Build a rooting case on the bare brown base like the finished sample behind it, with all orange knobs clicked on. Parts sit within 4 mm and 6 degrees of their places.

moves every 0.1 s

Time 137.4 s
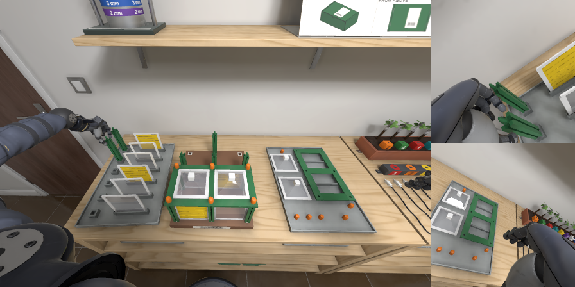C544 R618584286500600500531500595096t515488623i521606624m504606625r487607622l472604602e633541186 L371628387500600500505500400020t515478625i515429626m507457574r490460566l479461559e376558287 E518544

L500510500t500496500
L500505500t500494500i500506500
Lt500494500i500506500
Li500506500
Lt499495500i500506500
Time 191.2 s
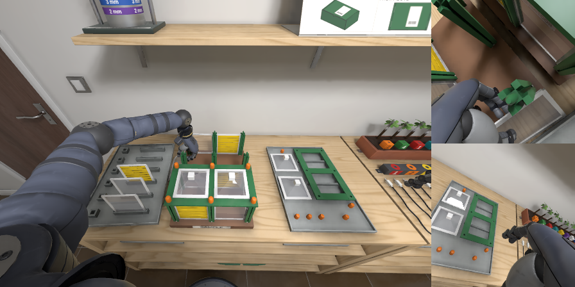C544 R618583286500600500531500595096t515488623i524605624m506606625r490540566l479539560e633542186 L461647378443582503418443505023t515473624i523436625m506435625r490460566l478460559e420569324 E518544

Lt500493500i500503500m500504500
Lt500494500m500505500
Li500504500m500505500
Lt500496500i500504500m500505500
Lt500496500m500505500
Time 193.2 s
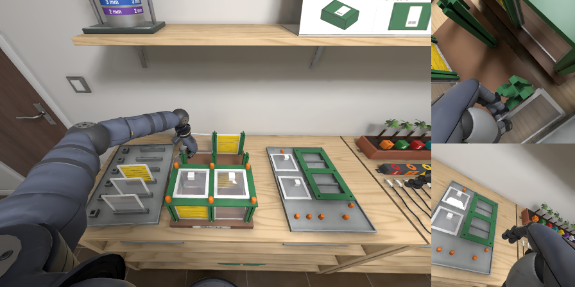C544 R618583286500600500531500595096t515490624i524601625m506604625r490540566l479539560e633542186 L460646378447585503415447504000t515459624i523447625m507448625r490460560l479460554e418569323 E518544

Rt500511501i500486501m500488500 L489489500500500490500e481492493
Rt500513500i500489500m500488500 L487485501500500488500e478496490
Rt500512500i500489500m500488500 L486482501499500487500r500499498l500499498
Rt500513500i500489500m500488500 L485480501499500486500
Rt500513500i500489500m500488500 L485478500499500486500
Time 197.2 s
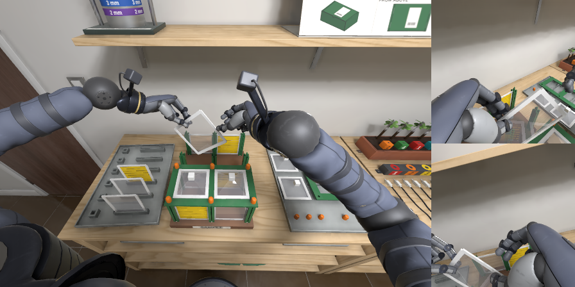C544 R507564336433564537543493590025t515527624i524567626m506567625r490540566l478539560e591585281 L478574349563576483466508406000t515459624i524447625m506448625r490458556l478458551e376552286 E518544

R497503503497499500500t501514496i499493498m500494497r500500498l501500498
R495505505496499499500t500506499i500497499m500497499r500500499l500500499
R492507507496499499500t501514496i499493498m500494498r500501498l500500498 Li494521489
R490509507496499499500t502521492i499489497m500490497r500500497l500500497
R489509507497499500500t500498501i500501501m500501501r500500501l500500501
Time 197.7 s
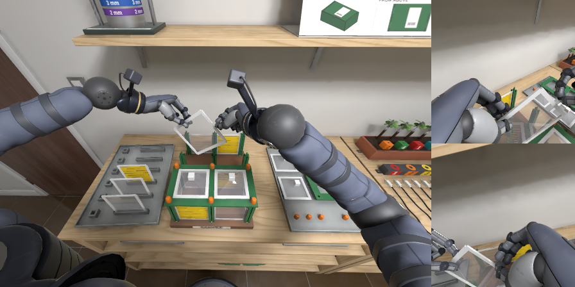C544 R503568339433567532541498591000t516543620i523558623m506559622r490540564l479539557e588584283 L478574349563576483466508406000t515458624i523447625m506448625r490458556l478458551e376552286 E518544

R490509505498499500500t499486505i501506503m500505503 Li495523487
R492509504499500500500i501507502r500500502l500500502e496500502
R493507503t499490502r500500501l500500501
R495505502
R497503501
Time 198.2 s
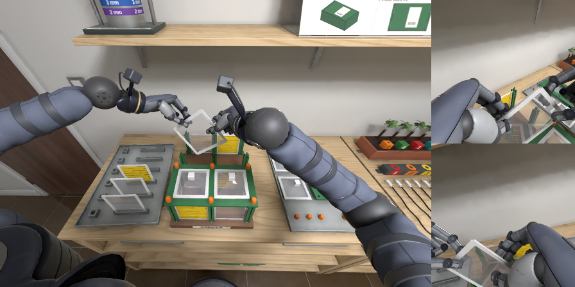C544 R499572341433568530541500591020t515529624i524564625m506564625r490540566l478539559e585585284 L478574349563576484466508406000t515458624i523447625m506448625r490458556l478458551e376552286 E518544

hold
hold
Rt500504500i500497500m500496500
Rt500505500i500496500m500495500
Ri500496500m500495500
Rt500504500i500496500m500495500
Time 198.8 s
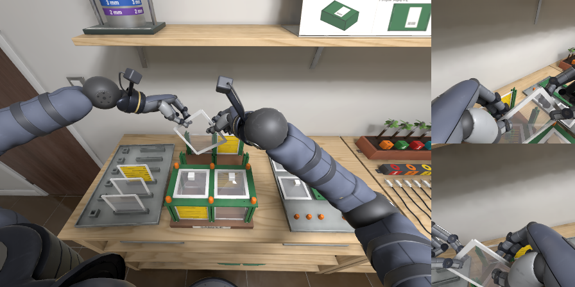C544 R499572341433568530541500591012t515533624i524561625m506559625r490540566l478539559e585585284 L478574349563576483466508406000t515458624i523447625m506448625r490458556l478458551e376552286 E518544

Rt500503500i500496500m500495500
Rt500503500i500496500m500495500
Rt500504500i500495500m500494499
Ri500495500m500499499
Rt500504500i500495500
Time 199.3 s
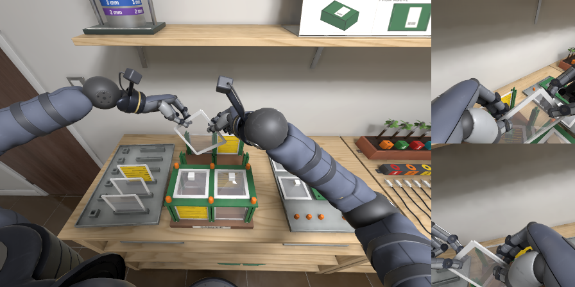C544 R499572341433568530541500591001t515538624i524554625m506554626r490540566l478539559e585585284 L478574349563576483466508406000t515459624i523447625m506448625r490458556l478458551e376552286 E518544

Rt501508498i499496499m500495498
Rt503526488i497488494m499485493r500501498l501500498
Rt506541474i494479488m498477486r500500497
Rt507544469i494477486m497476484l501501497
Rt507544470i493476487m497475484r500500497
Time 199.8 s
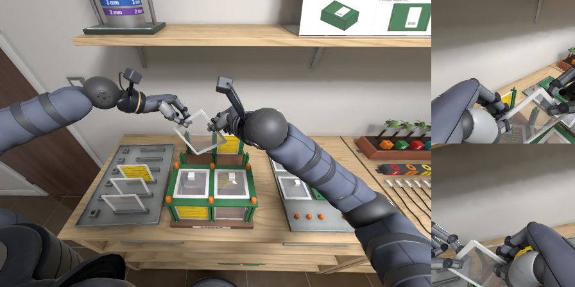C544 R499572341433568530541500591000t515541623i524553625m507553625r490540563l479539557e585585284 L478574349563576483466508406000t515459624i523447625m506448625r490458556l478458551e376552286 E518544

Rr500500497l501500498
Rr500500497l500500498
Rr500500497l500500498
hold
Rr500501497l500501498
Lt504465481i497518491m498520488
Lt501487495i499506497m499507496
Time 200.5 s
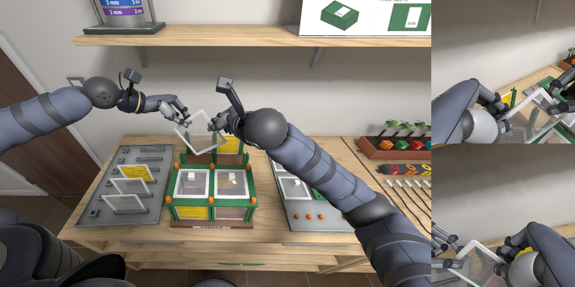C544 R499572341433568530541500591000t515541623i524553625m506552625r490541558l479541553e585585284 L478574349563576483466508406000t515459624i522447625m506448625r490458556l478458551e376552286 E518544

Rr499501498l500501498 Lt500501500i500499500m500499500
Lt500502500i501498500m500498500
Lt500503500i500497500m500497500
Rr500502499 Lt500503500i500496500m500496500
Lt500512499i501489500m500489500r500500503l501502502
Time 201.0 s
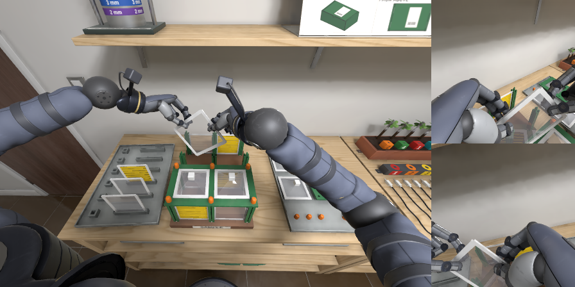C544 R499572341433568530541500591000t515541623i524553625m506552625r490542556l478542551e585585284 L478574349563576483466508406003t515462624i522444625m506445625r490458556l478458551e376552286 E518544

Lt500510500i501492500r500501504l500501503
Lt500507500r500502507l501502506
Lr500500504l500500504
L500499500r500500504l500500502
L497495500r500500502l500500502
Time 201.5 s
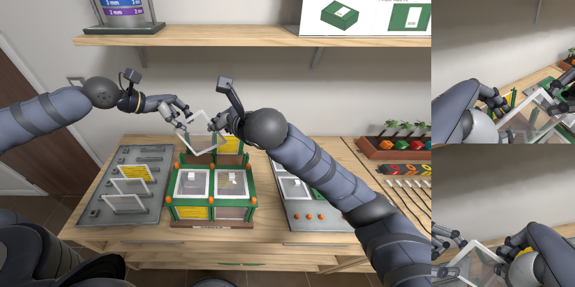C544 R499572341433568530541500591000t515541623i524552625m506552625r490543556l478542551e585585284 L478574349563576483466508406022t515472624i523435625m506435625r490459563l478460557e376552286 E518544

L493491501r500500502
L487487503r500500502
R500500500 L483486504500500501500i500499500r500501502l501501502
R502501503499499497500 L478493504501498504500t500494499i500502500m500503499r500501501l501501501
R504502506498497494500 L475503503502497506500t500499500i500501500m500501500
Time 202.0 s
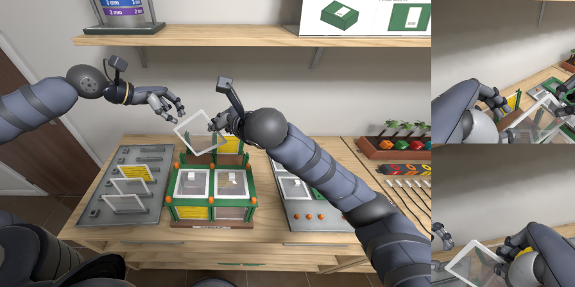C544 R499572342434569529540500592000t515541623i524552625m506552625r490543556l478542551e585585284 L470568351561578485467507406021t515471624i523435625m506435625r490460566l479461559e374551282 E518544

R507502510497495491500 L472516502502495508500t501492498i500504499m500504498r500500499l500500499
R510504514497494488500 L470527501502494510500t500502500i500499500m500499500r500500501l500500501
R511505517497493485500 L469533501502493511500t500502501i500499501r500500501l500500501
R511506517496493484500 L468536501501493512500m500498501
R511507516496493484500 L468536501501493512500
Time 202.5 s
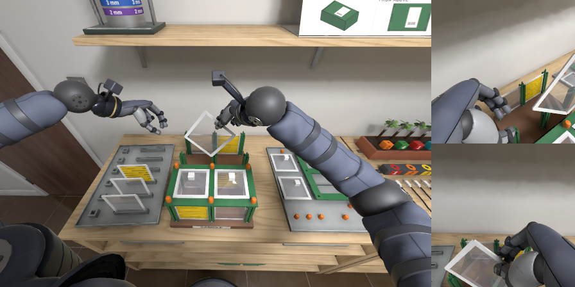C544 R504575349450585518529498596000t515541623i524552625m506552625r490543556l478542551e586576288 L453583352547588493477505403020t515471624i523435626m506436625r490460567l478461560e370550272 E518544

R512508516497493484500e500490503 L468535501501493512500r500500499e496501486
R512509516498492483500e499482505 L468535501501493512500
R512509515498492483500e498479506 L468534501501493512500
R512510514499493483500e497483505 L467535501500493513500
R511512514500493484500e496487504 L467535501500493513500
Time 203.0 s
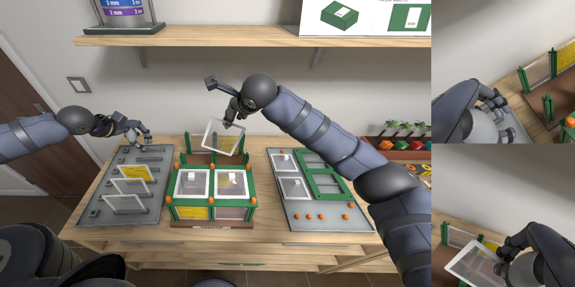C544 R512581357477597508514495599000t515541623i524552625m506552625r490543556l478542551e585567290 L434603353526596499489502401021t515471625i523435626m506436625r490460566l478461560e369550266 E518544

R509512513500493485500 L467535501500493512500
R508510511500494486500 L467534501500493512500
R507508508500495489500 L468532501499493511500
R505506505500497492500 L472529501499494510500
R503503502 L479522501499496508500
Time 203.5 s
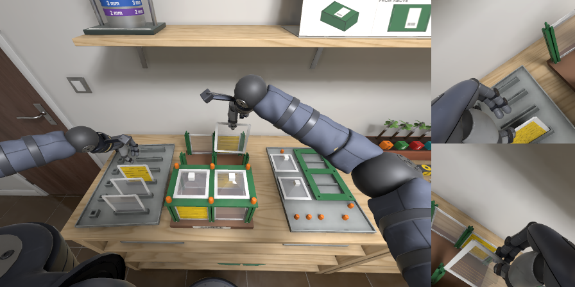C544 R517587363499600506502494600000t515541623i524552625m506552625r490543556l478542551e582563292 L416621354506600500501500400021t515471625i523435626m506436625r490460566l479461560e369549266 E518544

L485515501500497506500
L492508500500498504500
hold
hold
R500500500
hold
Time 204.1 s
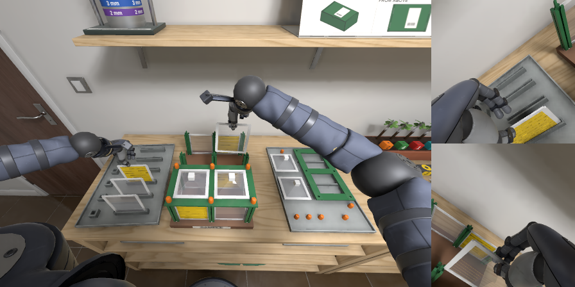C544 R517587363500600506502494600000t515541623i524552625m506552625r490543556l478542551e582563292 L411626354500600500504500400021t515471625i523435626m506436625r490460566l479461560e369549267 E518544

hold
R499501500502499499500
R499501499503498498500
R499502499504497498500
R499502500504498498500
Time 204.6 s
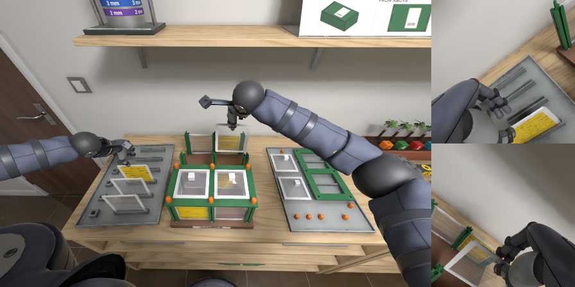C544 R517588363502599511498489599000t515541623i524552625m506552625r490543556l478542551e583563292 L412626354500600500504500400021t515471625i523435626m506436625r490460566l478461560e369549267 E518544

R500504500502499499500
R500505499
R500508500
R500510500
R500513500
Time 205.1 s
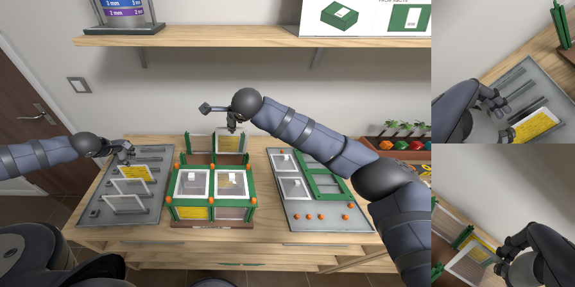C544 R516592363503599512498488599000t515541623i524552625m506552625r490543556l478542551e583565291 L412626354500600500504500400021t515471625i523435626m506436625r490460566l478461560e369549267 E518544

R501516500
R501521500
R500526499
R500533499e502514496
R501536500
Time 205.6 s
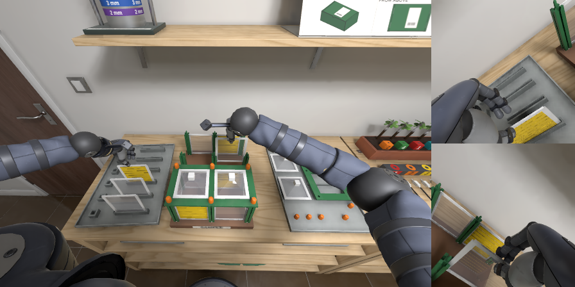C544 R517607363503599512498488599000t515541623i524552625m506552625r490543556l478542551e584572289 L411625354500600500504500400021t515471625i523435626m506436625r490460566l479461560e369549267 E518544

R500538500
R500539500
R500536500
R500532499
R500525499
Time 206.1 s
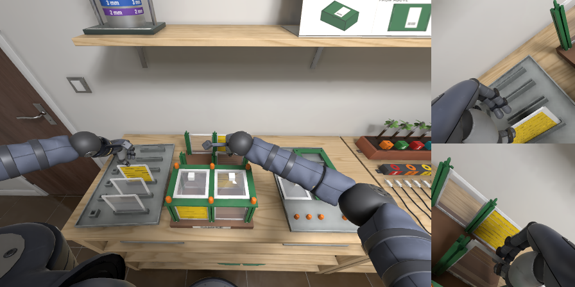C544 R516626363502599512498488599000t515541623i524552625m506552625r490543556l478542551e583582286 L411625354500600500504500400021t515471625i523435626m506436625r490460566l479461560e369549267 E518544

R500520500e499506498
R500513500
R500506500
R500503499
hold
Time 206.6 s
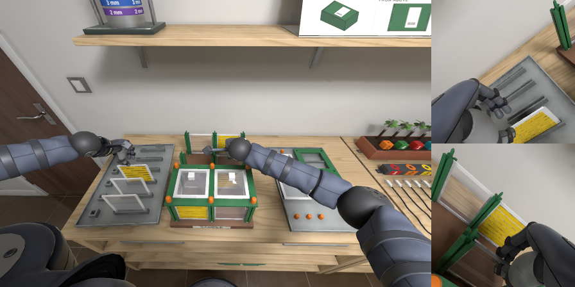C544 R516630363502599513498488599000t515541623i524552625m506552625r490543556l478542551e583584286 L412625354500600500504500400021t515471625i523435626m506436625r490460566l479461560e369549267 E518544

hold
Rt507543471i493476486m497476483
Rt505534481i495481490m498481488
Rt501513495i498493497m499493496
Rt500499500i500501500m499501500
Rt500498500i501502500m500502500
Rt500497500i500503500m500503500
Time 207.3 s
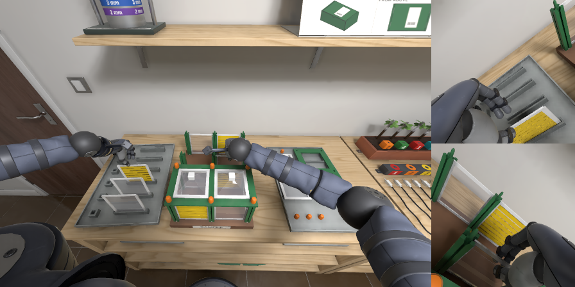C544 R516630363502599512498488599001t515538624i524555625m506554625r490543556l478542551e583584286 L412625354500600500504500400021t515471625i523435626m506436625r490460566l479461560e369549267 E518544

Rt500497500i500504500m500504500
Rt500491500i500509500m500510500r500498504l500498504
Rt500493500i500507500m500508500l500499503
Rr500498507l501498506
Rr500500504l500500503
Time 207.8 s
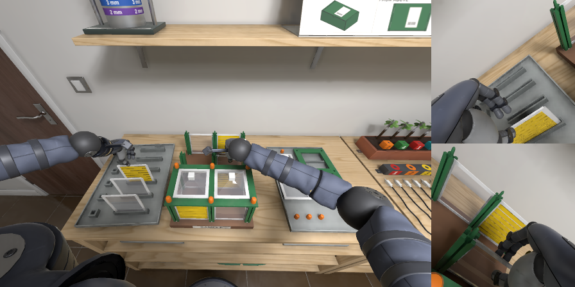C544 R516631363503599512498488599018t515530624i524563625m506563625r490541561l478540556e583584285 L412625354500600500504500400021t515471625i523435626m506436625r490460566l479461560e369549267 E518544

R500498500r500500503l500500503
R501492500t500500501r500500502l500500502
R501484500r500500502
R503473499r500500502
R506464498500501500500r500500502l501500501
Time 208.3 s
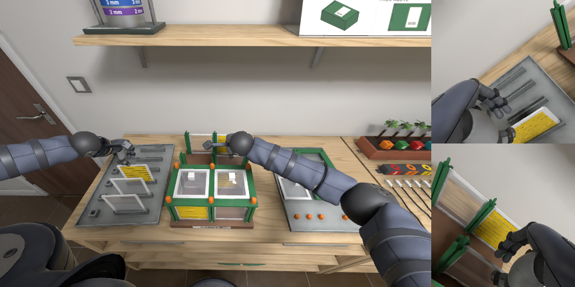C544 R517622363503599512498488599018t515530625i524563625m506564625r490541565l478540558e584582286 L412625354500600500504500400021t515471625i523435626m506436625r490460566l479461560e369549267 E518544

R511456498499502500500
R516453497499503500500r500499501e513475503
R520456493499503500500l500499501e517476500
R525462488498504500500e520481496
R530471482498504501500e525487491
